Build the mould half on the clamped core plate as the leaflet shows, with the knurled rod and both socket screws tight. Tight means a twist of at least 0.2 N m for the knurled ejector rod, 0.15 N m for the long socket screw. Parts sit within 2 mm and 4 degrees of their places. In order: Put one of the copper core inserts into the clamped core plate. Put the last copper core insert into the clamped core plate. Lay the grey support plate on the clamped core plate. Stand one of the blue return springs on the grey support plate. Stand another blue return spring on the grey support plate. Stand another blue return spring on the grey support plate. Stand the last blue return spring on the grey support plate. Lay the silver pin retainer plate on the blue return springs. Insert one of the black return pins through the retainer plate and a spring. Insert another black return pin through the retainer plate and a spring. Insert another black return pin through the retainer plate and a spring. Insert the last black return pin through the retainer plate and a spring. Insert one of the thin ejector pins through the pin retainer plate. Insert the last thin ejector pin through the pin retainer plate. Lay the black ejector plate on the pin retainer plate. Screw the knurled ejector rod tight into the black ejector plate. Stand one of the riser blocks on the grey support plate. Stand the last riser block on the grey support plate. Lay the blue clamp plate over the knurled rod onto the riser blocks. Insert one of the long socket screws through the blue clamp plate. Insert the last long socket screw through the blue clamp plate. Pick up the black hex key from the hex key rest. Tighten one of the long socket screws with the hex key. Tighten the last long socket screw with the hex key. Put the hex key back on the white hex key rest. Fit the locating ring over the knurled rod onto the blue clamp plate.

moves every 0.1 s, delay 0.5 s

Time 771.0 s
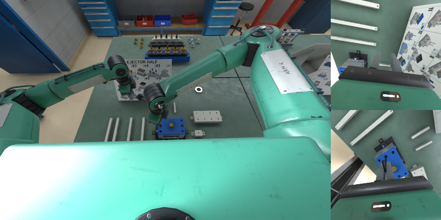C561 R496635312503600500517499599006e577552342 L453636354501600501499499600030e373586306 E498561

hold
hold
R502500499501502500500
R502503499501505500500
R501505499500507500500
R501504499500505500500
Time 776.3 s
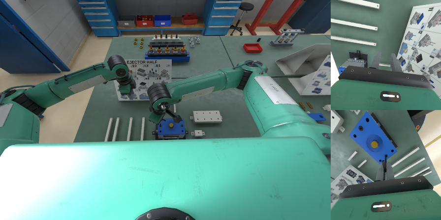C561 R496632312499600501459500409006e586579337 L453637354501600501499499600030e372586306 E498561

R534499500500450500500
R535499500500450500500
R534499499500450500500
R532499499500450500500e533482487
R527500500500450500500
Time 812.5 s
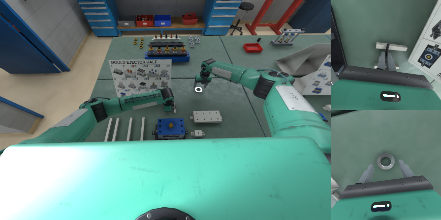C561 R574677404500600500600500501080e610585326 L508684357505599514498486599006e419615316 E498561

R499515498
R500512498
R499506498
R499502498
R499500499
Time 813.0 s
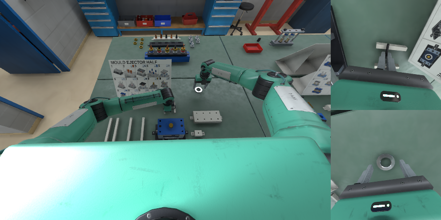C561 R574679405500600500600500501080e609586326 L508684357505599514498486599006e419615316 E498561

hold
hold
R500498498500500500470 L499499499500500500524
hold
hold
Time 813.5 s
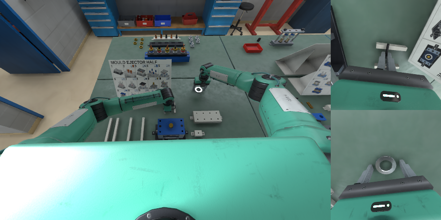C561 R574684404500600500600500501080e606589326 L508684357505599514498486599006e419615316 E498561

R499499499
hold
R499491499 L499492499
R499480499 L499481499
R493471489 L485475495500506501500
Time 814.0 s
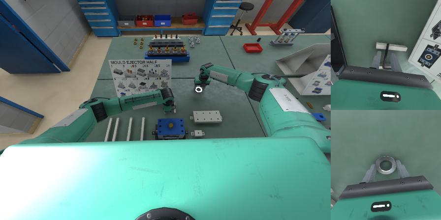C561 R574684404500600500600500501059e606589326 L508684357505599514498486599030e419615316 E498561

R482468473 L463477487499516502500
R473471459 L447480483498523502500e447478495
R467475452 L441481481498526502500e443474491
R465479449 L440482482498526502500e444473486
R466480449 L441483482498526503500e447472482
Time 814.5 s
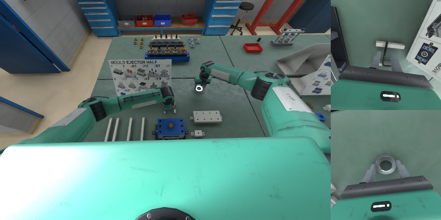C561 R574679404500600500600500501059e608587325 L507678356505599514500486599030e418614316 E498561

R466481449 L440482482498527503500e449470478
R466481449 L440482481498527503500e451470474
R465480448 L440483481498526502500e454469471
R465480448 L440483482498526502500e457468467
R466480449 L441482483498526503500e460469464
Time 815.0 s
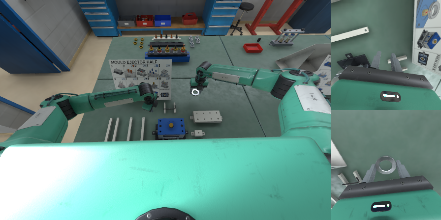C561 R559666381501600501600499501059e622579321 L479667349506599510543489590030e391603312 E498561

R466481448 L441482482498526503500e464468462
R466481448 L442483482498526502500
R467481448 L443483484499526502500
R467481450 L449484485499523503500
R468481451e471503516 L457486487499519502500
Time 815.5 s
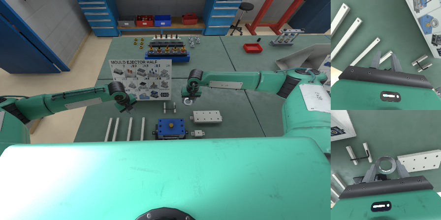C561 R540656354500600501600500501059e624577320 L446658340505600505581493558030e364586297 E498561

R472483455e470503515 L469490490499515502500
R476486462e471504513 L480493494499510502500
R484495473e478506508 L489496496499506501500
R493505486e489506503 L494497498
R498507494e496506500 L498498498500501500500
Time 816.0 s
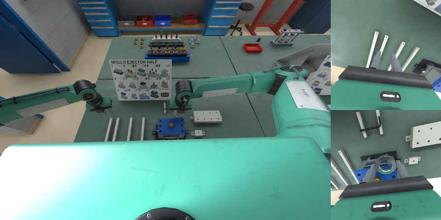C561 R522646327501600501600499501059e615578326 L416649332502600501599498515030e348570274 E498561

R500504498e499504499
R501501499e500502499
hold
L501499499
hold
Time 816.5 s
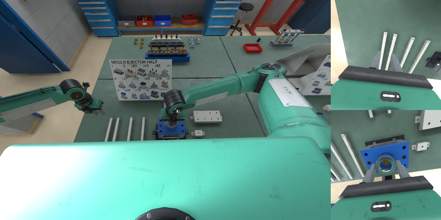C561 R512644312501600500600499501059e602580332 L407646330501600499600499501030e344565265 E498561

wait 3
R502499499 L503498499
hold
R502499499
hold
hold
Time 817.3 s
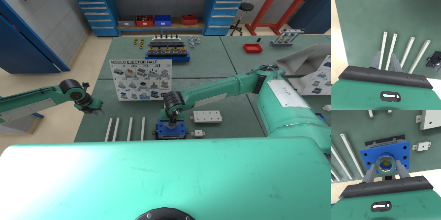C561 R512645312500600500600500501059e602582331 L406646330501600499600499501030e344565265 E498561

hold
R501501499499500500500
R502503499
R502504499499500501500
R501504499
R501505499
R501505499
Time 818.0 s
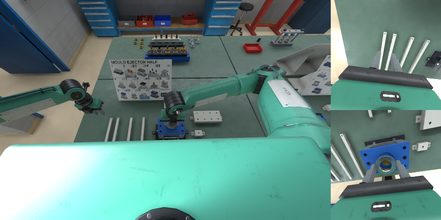C561 R512645312501600500600499501059e602582331 L407646330501600499600499501030e344565265 E498561

R501504499
R501504499
R501505498
R501505498
R501504499
